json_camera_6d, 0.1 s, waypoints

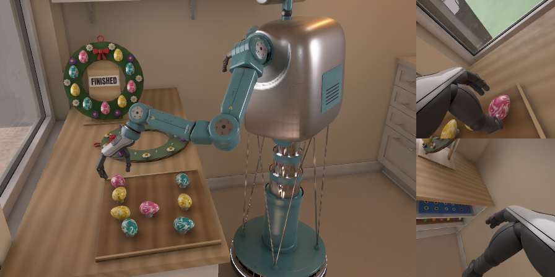R 130 -342 1850, 1 90 44, -77 -28 58, 96, tips 15 -12 123, 21 106 124, 4 106 125. L -312 112 1232, 1 90 44, 88 -22 43, 62, tips 15 -8 125, 24 -85 126, 6 -85 125. Base. Camera 719, -1 -90 -44
{"right": {"position": [0.130, -0.342, 1.850], "rotation": [-0.640, 0.347, -0.685, -0.768, -0.278, 0.577], "gripper": 0.096, "thumb": [0.015, -0.012, 0.123], "index": [0.021, 0.106, 0.124], "middle": [0.004, 0.106, 0.125]}, "left": {"position": [-0.312, 0.112, 1.232], "rotation": [-0.478, -0.386, 0.789, 0.878, -0.217, 0.426], "gripper": 0.062, "thumb": [0.015, -0.008, 0.125], "index": [0.024, -0.085, 0.126], "middle": [0.006, -0.085, 0.125]}, "base": [0.000, 0.000, 0.000]}

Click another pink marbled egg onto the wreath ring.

{"right": {"position": [0.130, -0.341, 1.851], "rotation": [-0.640, 0.347, -0.685, -0.768, -0.278, 0.577], "gripper": 0.096, "thumb": [0.015, -0.012, 0.123], "index": [0.021, 0.106, 0.124], "middle": [0.004, 0.106, 0.125]}, "left": {"position": [-0.311, 0.129, 1.242], "rotation": [-0.467, -0.387, 0.795, 0.884, -0.217, 0.413], "gripper": 0.050, "thumb": [0.015, -0.014, 0.125], "index": [0.024, -0.079, 0.126], "middle": [0.006, -0.078, 0.125]}, "base": [0.000, 0.000, 0.000]}
